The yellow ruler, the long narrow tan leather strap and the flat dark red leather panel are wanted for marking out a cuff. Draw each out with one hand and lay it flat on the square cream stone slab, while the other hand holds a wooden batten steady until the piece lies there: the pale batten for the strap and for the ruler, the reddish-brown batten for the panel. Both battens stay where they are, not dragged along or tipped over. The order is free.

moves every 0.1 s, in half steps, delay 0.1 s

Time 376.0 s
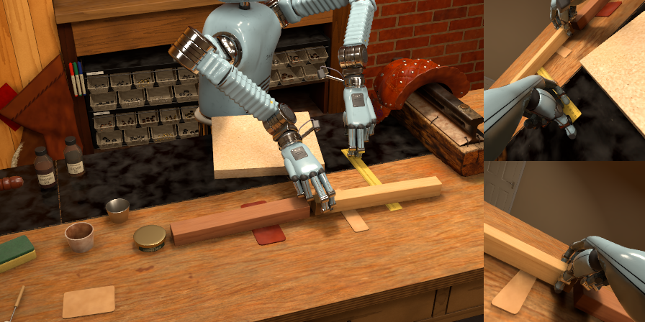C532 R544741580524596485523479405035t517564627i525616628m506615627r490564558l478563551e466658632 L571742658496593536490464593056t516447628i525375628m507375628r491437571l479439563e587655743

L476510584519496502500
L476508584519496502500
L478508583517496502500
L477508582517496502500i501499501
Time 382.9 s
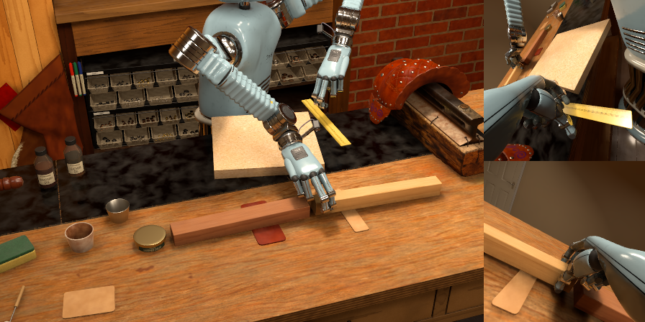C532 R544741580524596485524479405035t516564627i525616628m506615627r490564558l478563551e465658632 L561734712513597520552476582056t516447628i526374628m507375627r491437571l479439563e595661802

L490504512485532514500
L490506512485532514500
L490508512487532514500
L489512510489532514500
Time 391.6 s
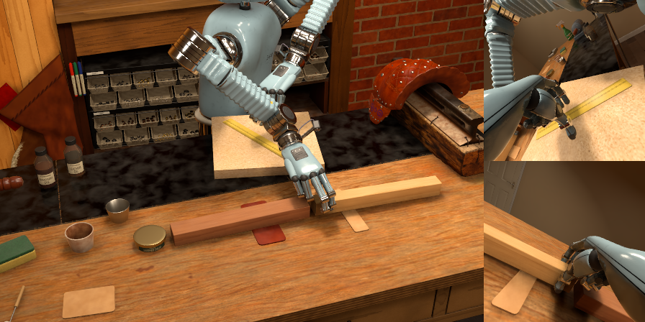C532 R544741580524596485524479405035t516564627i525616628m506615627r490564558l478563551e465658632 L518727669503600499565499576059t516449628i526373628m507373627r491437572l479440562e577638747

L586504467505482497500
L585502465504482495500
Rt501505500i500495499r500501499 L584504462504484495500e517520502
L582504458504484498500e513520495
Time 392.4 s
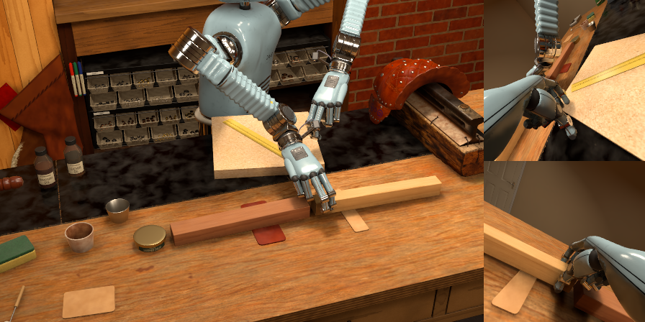C532 R544741580524596485524479405034t517565627i526616627m506615627r490565557l478563551e465658632 L554729651505600508544491589059t516449628i526373628m507373627r491437572l479440562e586651746

L565502433505484497500e493530461
L558500430503484496500e491538453
L548502423501484497500
L538506417502484499500
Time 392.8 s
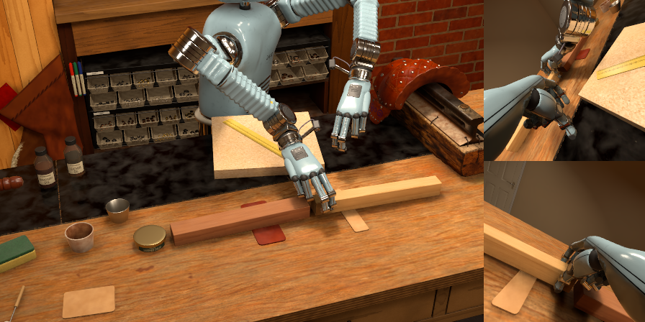C532 R544741580524596485524479405034t517565627i526616627m506615627r490565557l478563551e465658632 L568730636504599512533487594059t516449628i526373628m507373627r491437572l479440562e584660736

L516510413504486498500
L493512412501488497500
L465514419501490497500
L446516431499492498500
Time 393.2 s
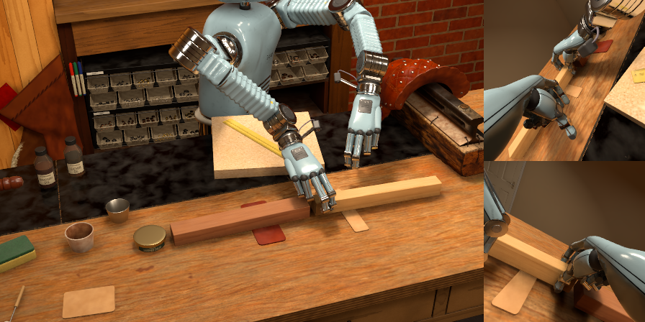C532 R544741580524596485523479405034t517565627i526616627m506615627r490565557l478563551e465658632 L568733617503599516525484596059t516449628i526373628m507373627r491437572l479440562e572671719

L442512449
L450510465496498497500
L470504482
L488500495
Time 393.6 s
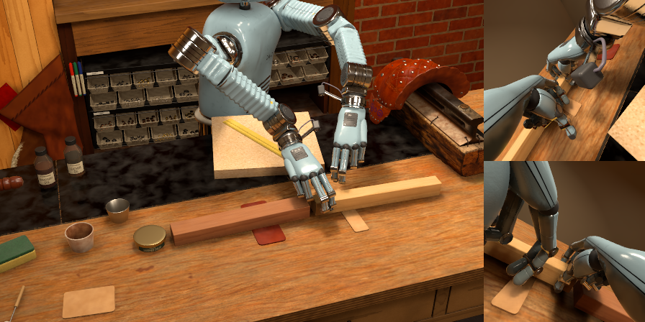C532 R543741580524596485523479405034t517565627i526616627m506615627r490565557l478563551e465658632 L558735609503599516523484596059t516449628i526373628m507373627r491437572l479440562e564675712

hold
hold
hold
hold
L500512500e504516498
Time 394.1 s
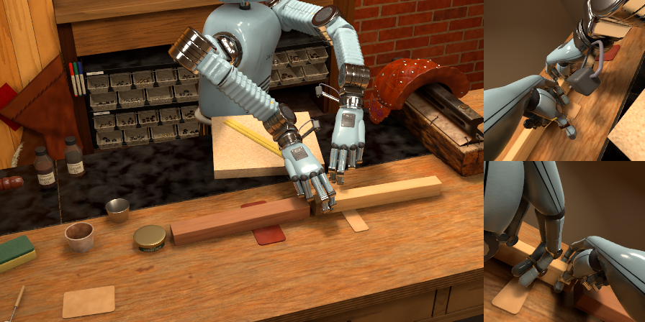C532 R544741580524596485524479405034t517565627i526616627m506615627r490565557l478563551e465658632 L558735609504599515522485596059t516449628i526373628m507373627r491437572l479440562e563675711

L500526500e506526499
L500532500e505528497
L500528500
L499530503
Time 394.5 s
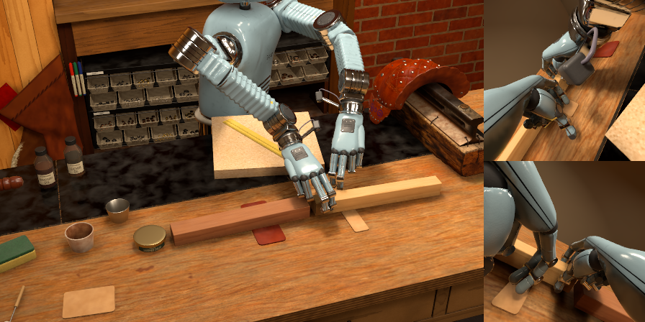C532 R544741580524596485524479405034t517565627i526616627m506615627r490565557l478563551e465658632 L558741609503599515522485596059t516449628i526373628m507373627r491437572l479440562e564681711

L499528503
L499518503
hold
L501510502i500498501
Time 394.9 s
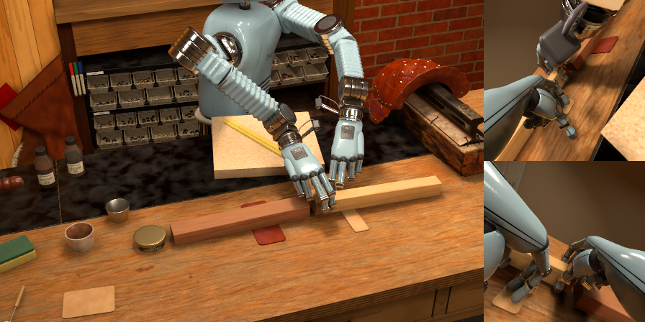C532 R543741580524596485524479405034t517564627i526616627m506615627r490565557l478563551e465658632 L558744609503599514522486597059t516449628i526374627m507373627r491437572l479440562e565682711

hold
Lm499500501
L503510505504500498500i499497501
L514510522505498497500i499496501
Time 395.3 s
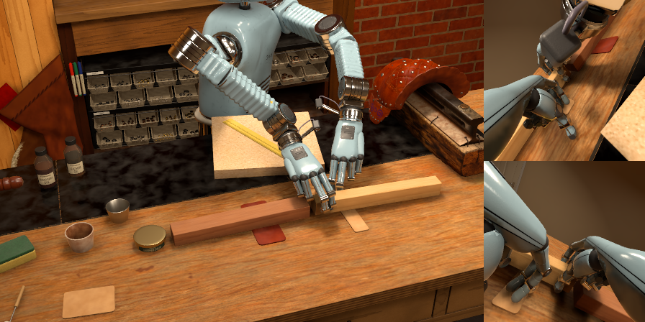C532 R543741580524596485523479405034t517565627i526616627m506615627r490565557l478563551e465658632 L558744608503599514522486596058t516449628i526375627m507373627r491437572l479440562e565682711

L528510542510498497500
L542510559512498496500
L546510568512496496500i500502501e547458543
L549510574514496497500i500504502e542460542
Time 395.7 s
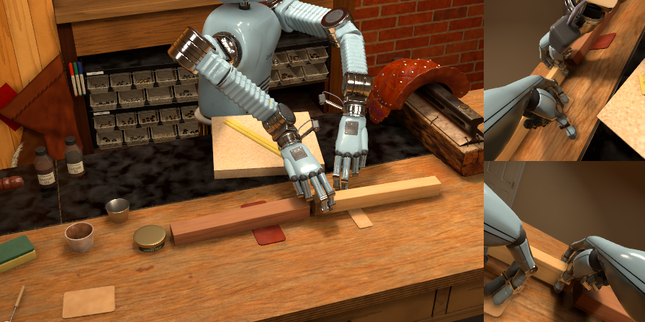C532 R543741580524596485523479405034t517564627i526616627m506615627r490565557l478563551e465658632 L563744617504599517521483596062t516449628i525368627m506373628r491437572l479440562e574675719

L549508574516496496500
L547508575516496496500i499505502
L546510576516496496500i499505501
L541510576517496498500e524472537
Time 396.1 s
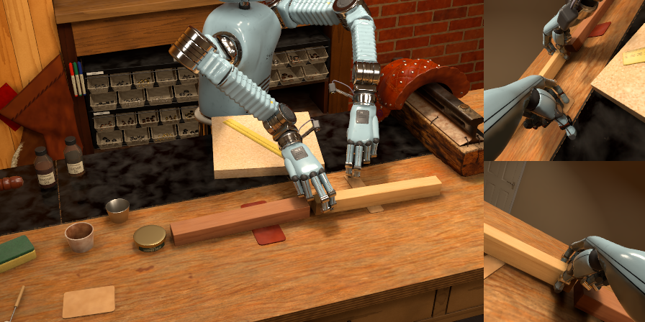C532 R544741580524596485524479405034t517564627i526616627m506615627r490565557l478563551e466658632 L573743632504597523517476596060t516449628i526371627m506373628r491437572l479440562e583668730

L539508576519496497500i500504501
L536508578519498497500
L532508580518496495500m501500499
L522508583519496497500
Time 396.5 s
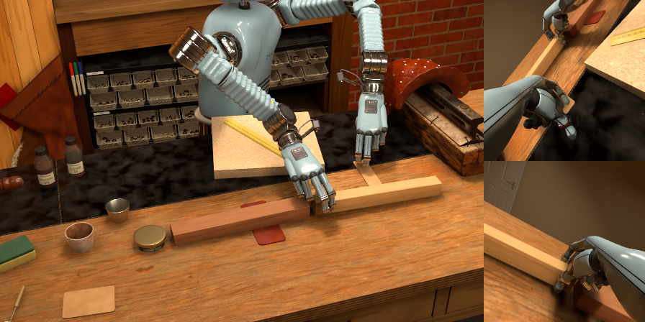C532 R543741580524596485524479405034t517564627i526616627m506615627r490565557l478563551e466658632 L581742648505595532514468594058t516449628i525375627m506373627r491437572l479440562e587661740

L511506587519496497500i500500501e504460538
L496506585519496497500i500499501
R501498502 L485506584520496499500i500498501m500500501
L475506583520496499500i500497501
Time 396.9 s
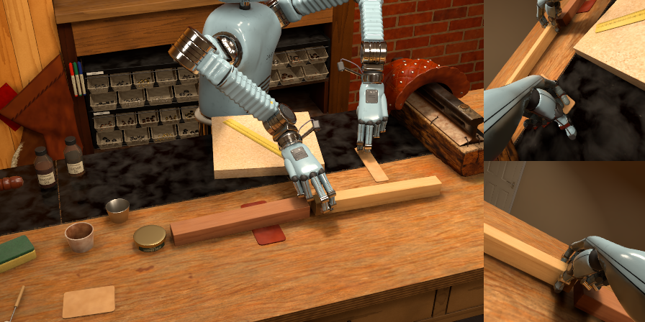C532 R543741580524596485524479405034t517564627i526616627m506615627r490565557l478563551e465658632 L582742663505591540510459591058t516449628i525376627m507373627r491437572l479440562e588654747

L470506581517496498500m500499501
L464506579515496499500i500496501e484458526
L462508580513498500500e482460527
L460508579512498501500i501496501m500499501e482464527
